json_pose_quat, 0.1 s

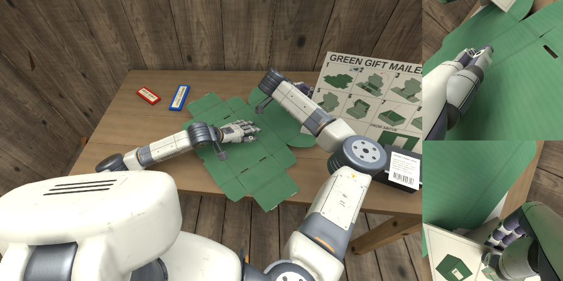R 670 -358 917, -22 -84 -50, 91 1 -41, 0, tips 14 40 124, 20 53 124, 3 52 125, -12 52 121, -29 51 109. L 561 -107 804, 16 -19 -97, -63 74 -25, 23, tips 55 -104 74, 27 -143 96, 3 -142 113, -18 -145 98, -40 -123 85. Base. Camera 44 -145 1533, 58 17 -80, 15 -98 -10
{"right": {"position": [0.670, -0.358, 0.917], "rotation": [0.200, 0.534, 0.682, -0.457], "gripper": 0.000, "thumb": [0.014, 0.040, 0.124], "index": [0.020, 0.053, 0.124], "middle": [0.003, 0.052, 0.125], "ring": [-0.012, 0.052, 0.121], "little": [-0.029, 0.051, 0.109]}, "left": {"position": [0.561, -0.107, 0.804], "rotation": [0.043, -0.343, 0.931, -0.117], "gripper": 0.023, "thumb": [0.055, -0.104, 0.074], "index": [0.027, -0.143, 0.096], "middle": [0.003, -0.142, 0.113], "ring": [-0.018, -0.145, 0.098], "little": [-0.040, -0.123, 0.085]}, "base": [0.000, 0.000, 0.000]}

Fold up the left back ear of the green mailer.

{"right": {"position": [0.670, -0.357, 0.918], "rotation": [0.201, 0.534, 0.682, -0.458], "thumb": [0.011, 0.057, 0.117], "index": [0.020, 0.040, 0.119], "middle": [0.004, 0.045, 0.121], "ring": [-0.012, 0.050, 0.120], "little": [-0.028, 0.050, 0.109]}, "left": {"position": [0.560, -0.107, 0.804], "rotation": [0.042, -0.342, 0.932, -0.115], "gripper": 0.025, "index": [0.027, -0.143, 0.097], "middle": [0.004, -0.146, 0.110], "ring": [-0.018, -0.145, 0.097]}}
